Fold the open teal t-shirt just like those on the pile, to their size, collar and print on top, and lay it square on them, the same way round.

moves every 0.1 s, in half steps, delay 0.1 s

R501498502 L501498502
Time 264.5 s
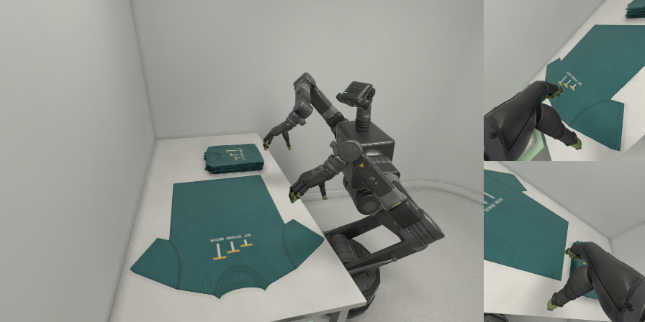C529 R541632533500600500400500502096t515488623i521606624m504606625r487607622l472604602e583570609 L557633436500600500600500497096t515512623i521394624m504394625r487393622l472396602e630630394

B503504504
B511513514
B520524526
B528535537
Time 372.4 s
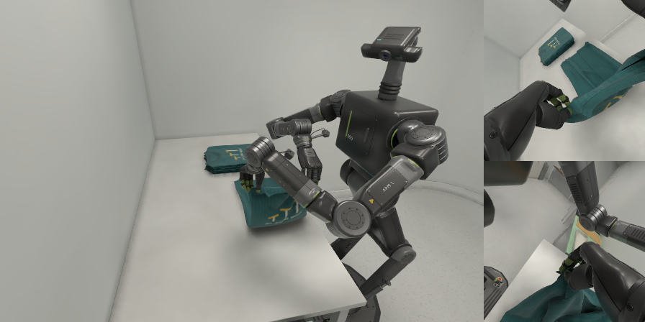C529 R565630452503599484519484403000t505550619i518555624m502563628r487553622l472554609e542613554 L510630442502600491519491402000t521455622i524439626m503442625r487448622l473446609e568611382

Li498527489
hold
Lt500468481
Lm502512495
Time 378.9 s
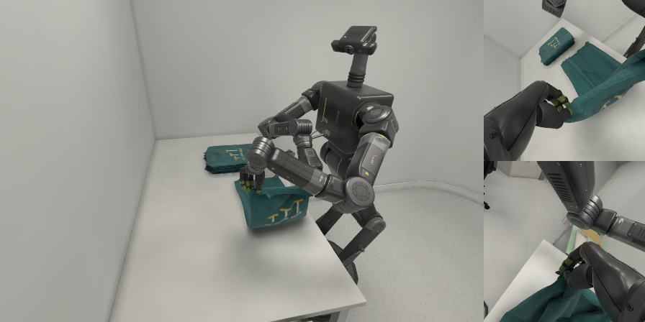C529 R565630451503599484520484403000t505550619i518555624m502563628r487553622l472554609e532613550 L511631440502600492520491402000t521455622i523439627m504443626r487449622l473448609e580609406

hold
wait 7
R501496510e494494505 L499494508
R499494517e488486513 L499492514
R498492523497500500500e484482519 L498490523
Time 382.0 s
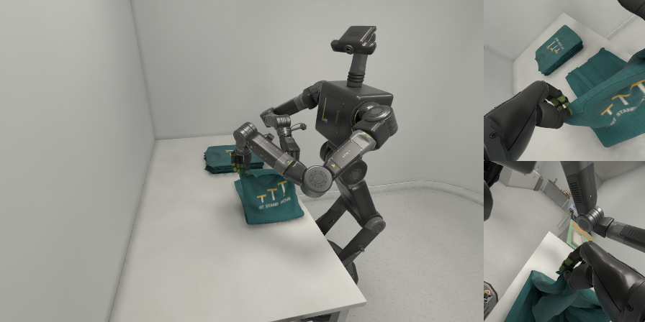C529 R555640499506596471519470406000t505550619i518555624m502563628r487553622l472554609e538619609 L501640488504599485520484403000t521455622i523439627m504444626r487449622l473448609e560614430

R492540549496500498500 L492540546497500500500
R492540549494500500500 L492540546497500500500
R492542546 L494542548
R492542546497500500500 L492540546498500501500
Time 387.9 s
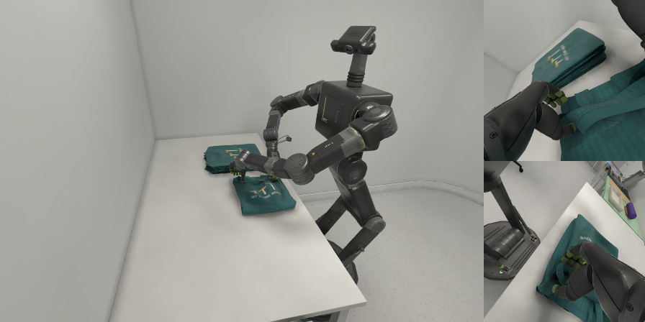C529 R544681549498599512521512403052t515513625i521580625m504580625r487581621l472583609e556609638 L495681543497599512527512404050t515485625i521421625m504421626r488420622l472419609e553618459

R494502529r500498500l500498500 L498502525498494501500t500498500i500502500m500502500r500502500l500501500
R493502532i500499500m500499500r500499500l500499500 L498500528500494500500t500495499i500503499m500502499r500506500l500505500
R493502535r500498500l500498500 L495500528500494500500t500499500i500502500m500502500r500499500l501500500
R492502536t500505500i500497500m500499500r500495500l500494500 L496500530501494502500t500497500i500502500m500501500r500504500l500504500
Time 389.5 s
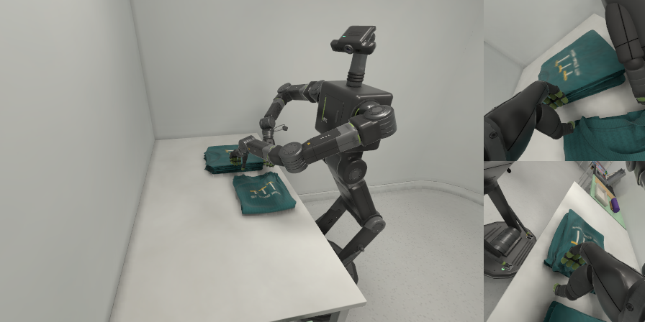C529 R539669566499600506507506400048t515516625i521578626m504578625r487579621l472580609e568591651 L496670556497600506541507409042t515481624i521425625m504425625r488424622l472422610e548610464

R504458480494520500500t500499500i500501500m500501500r500501500l500501500 L518456472496498498500t500501500i500499500m500499500r500499500l500499500
R504458480493520501500 L516458473496498498500t500501500i500499500m500499500r500499500e490472467
R504460483493518501500 L516460476496498498500
R505474488496512501500 L511474482
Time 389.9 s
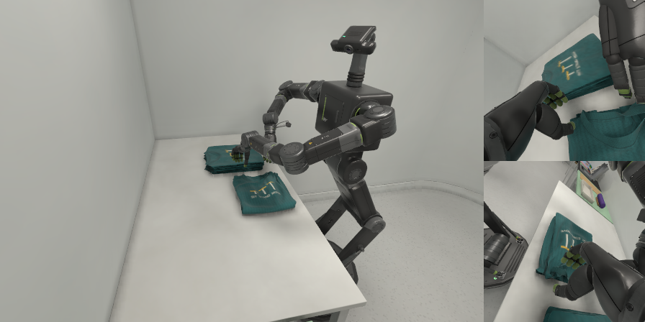C529 R539662563500600502495502400049t515515625i521579625m504579625r487579621l472581610e570588652 L499662551498600504542505410044t515483624i521424625m504424625r488423622l472421610e547606458

R502488493
hold
hold
R502498499
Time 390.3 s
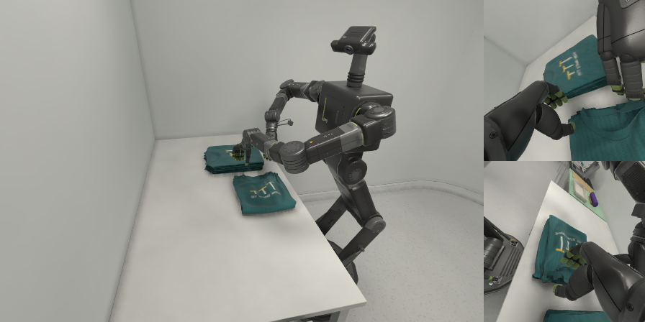C529 R539659562500600500489500401049t515515625i521579625m504579625r487579621l472581610e571587653 L500659549499600503543503410045t515483624i521423625m504423625r487423622l472421610e546604456

R500496497500502500500i500499500m500499500r500499500 L500496494
R499494493500508500500 L498494486
R497494490500512500500 L495492475
R494494487500516500500t500501500 L493492467
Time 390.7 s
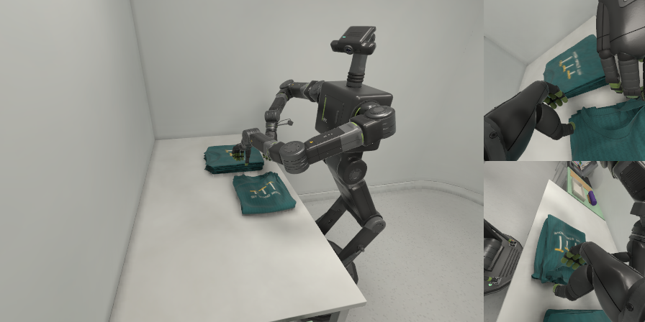C529 R539659561500600500486500401049t515515625i521578626m504578625r487579621l472581610e570587653 L499659547499600503543503410045t515483624i521423625m504423625r487423622l472421610e546604455

R490492482500522500500l501499500 L490492461503498500500
R489490478497526500500 L486492454
R486490475497530500500 L486490446l500499500
R486492472498532501500 L485490439
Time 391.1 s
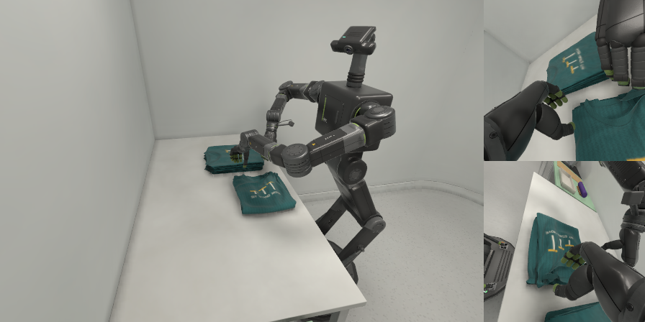C529 R537657558500600499471499404048t515515625i521578626m504578625r487579621l473581610e569589652 L497658539498600504544504410045t515483624i521423625m504423625r487423622l472421610e547604449

R484492469498536501500 L484490435501500502500
R484492466498538501500e476528481 L482492433
R483494465498538501500e473534478 L482494433r500499500
R483494462498538501500e472546471 L484494435500498500500
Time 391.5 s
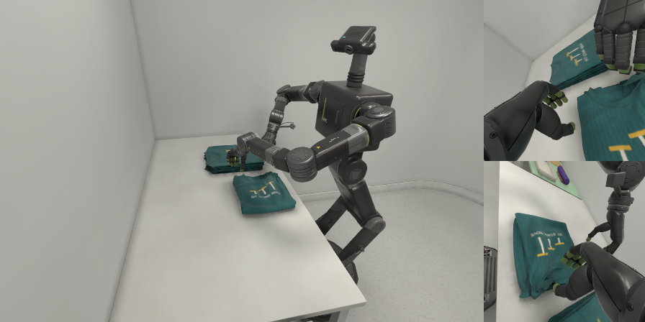C529 R533656552499600498448498414048t515515625i521578626m504578625r487579621l473580610e566594649 L493656527498600505544505410045t515483624i521423625m504423625r487423622l472421610e550603441

R483496462498538501500i500499500m500499500r500499500 L484496435503498500500
R483494462500538503500 L485494436
R483496462500536503500 L486498435
R483496459500536503500 L485496436501500502500
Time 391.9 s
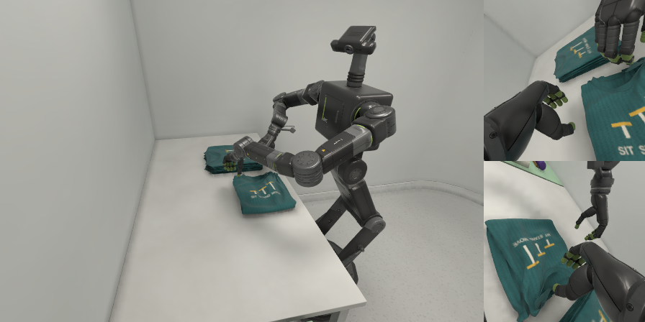C529 R529656544498600498428497431047t515515625i521577626m504577625r487578622l473580610e560605642 L490656514498600506544506411045t515483624i521423625m504423625r487422622l472420610e553603434

R483498459498538501500 L486498438e514494470
R483500456500538503500 L488498440501498502500
R483502456500538503500 L489498438
R485502452500536503500 L489500438
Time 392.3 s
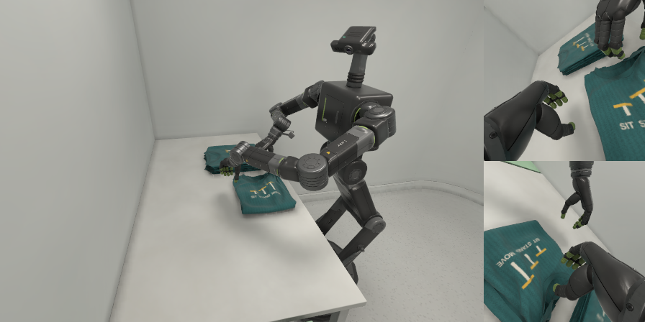C529 R525656536496600497412495452047t515515625i521577626m504577625r487578622l473580610e554617630 L486656502497600507545508411045t515483624i521423625m504423625r487422622l472420610e556603427

R485504452500536503500 L489504438503500500500
R484504451500536503500 L490506440
R483506449501538504500 L489508438
R484508448501536504500e483534407 L490508443501500502500
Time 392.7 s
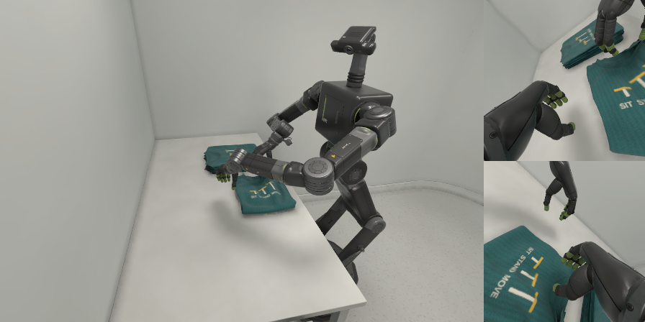C529 R521657525493600498402493479047t515515625i521577626m504577625r487578622l473580610e549631608 L484657488497600508545509411045t515483624i521423625m504423625r487422622l472420610e560604422

R486510446500536503500e486528404 L490510443501498502500
R484510445500536503500e492524404 L490510443501498502500
R484512445501536504500e496522403 L491512444
R484512442501538504500e499516403 L491514444501500502500
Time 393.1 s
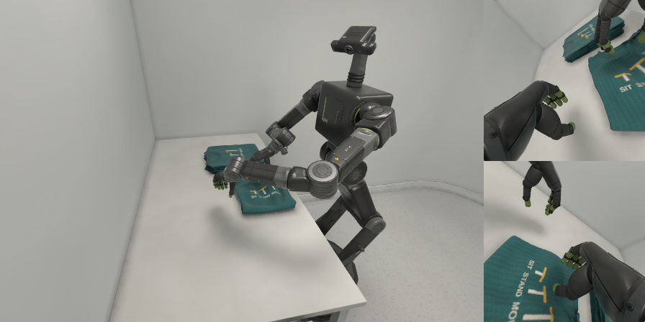C529 R518659516492600500400492501047t515515625i521577626m504577625r487578622l473580610e547635594 L481659478496599509546510412045t515483624i521423625m504423625r487422622l472420610e562605420

R484514445501536504500 L493514448
R485512449500532503500 L494512453501500502500
R488512455500528503500e521516424 L494512460501498502500
R490510461500524503500e540524426 L497510466
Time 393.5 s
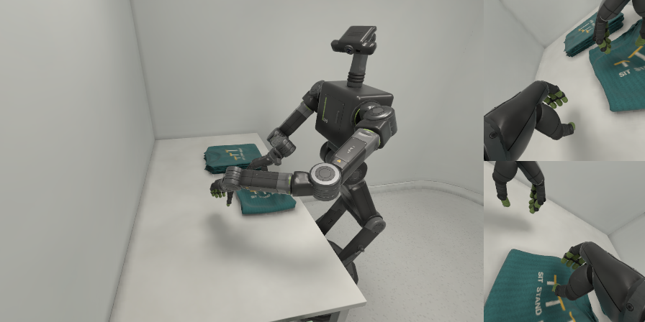C529 R514662504490599503404489527047t515515625i521577626m504577625r487578622l473580610e548638572 L479663466495599511546512412045t515483624i521423625m504423625r487422622l472420610e564606419

R494510471501520502500e542522438 L498506473
R495506478501514502500e529512454 L497504479500500500500
R495504485500510503500e516506470 L498504489
L500500497
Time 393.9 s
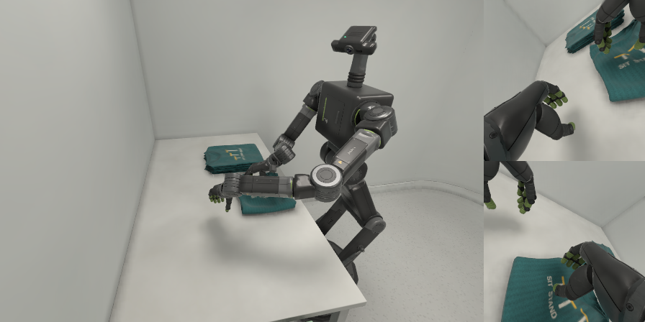C529 R512664499490599505408489537047t515515625i521577626m504577625r487578622l473580610e554641563 L479664461495599511546512412045t515483624i521423625m504423625r487422622l472420610e564607419

L501498502
hold
hold
R503498500
hold
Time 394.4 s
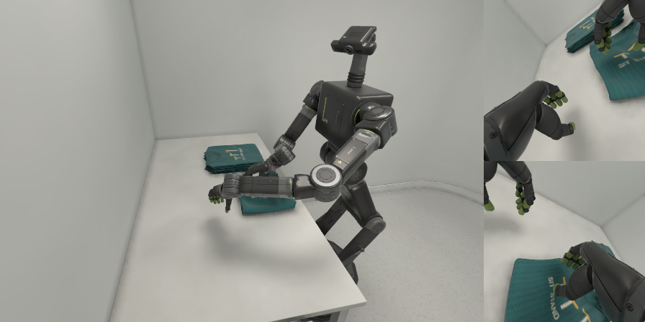C529 R512664498489599505408488538047t515515625i521577626m504577625r487578622l473580610e555642561 L479665461495599511546512412045t515483624i521423625m504423625r487422622l472420610e564607419

hold
L501496504
hold
hold
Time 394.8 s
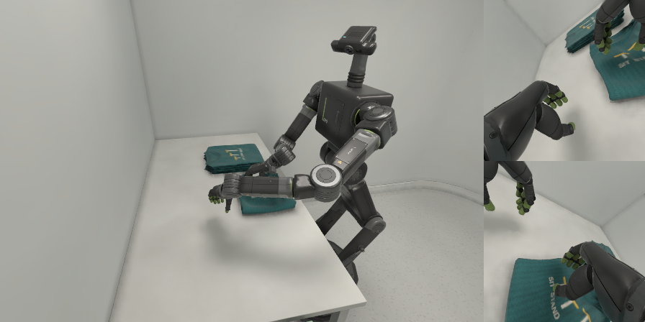C529 R512664498489599505408488538047t515515625i521577626m504577625r487578622l473580610e555642561 L479665461495599511546512412045t515483624i521423625m504423625r487422622l472420610e564607419

hold
hold
B497505494
B492513484
B486522472
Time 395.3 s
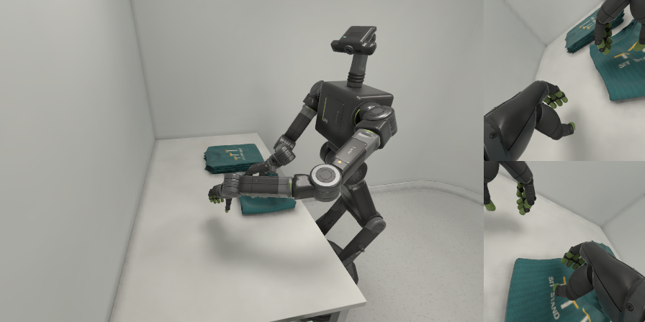C529 R512665498489599505408488539047t515515625i521577626m504577625r487578622l473580610e556642561 L478664462495599511546512412045t515483624i521423625m504423625r487422622l472420610e564607419

R507496496 B480531461
B476540451
B472547443
B470553437
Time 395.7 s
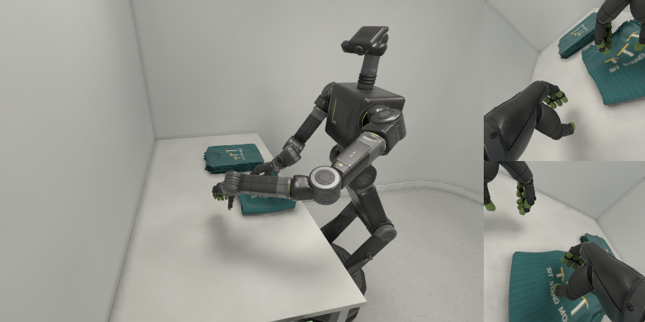C529 R520664499490599506413488548047t515515625i521577626m504577625r487578622l473580610e570642556 L483664466496599511536512407045t515483624i521423625m504423625r487422622l472420610e563607413

B468556433
B467558430
B467558429
B467558430
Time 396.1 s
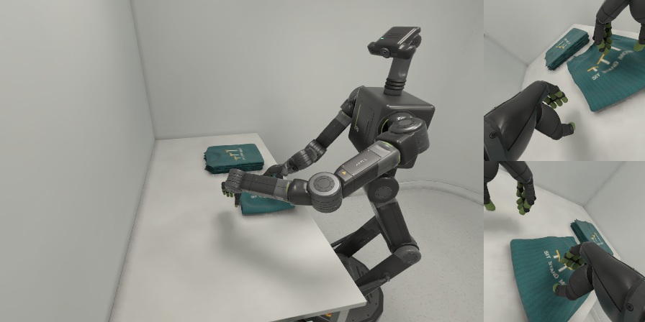C529 R535664496491599508424488564047t515515625i521577626m504577625r487578622l473580610e595642543 L491664471498599512517512402045t515483624i521423625m504423625r487422622l472420610e560607405

B469554435
B472549440
B475543447
B479536456
